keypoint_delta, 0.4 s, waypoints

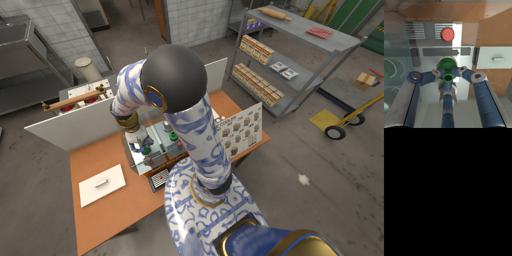R -234 597 281, 0 100 -8, -100 0 1, 15, tips 0 -15 145, 13 7 146, -14 8 146. Base. Camera 879, 0 84 55, 100 0 0

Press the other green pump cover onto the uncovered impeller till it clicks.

R501500499481501506510501506t500519489i474487482m527486481 B500500500
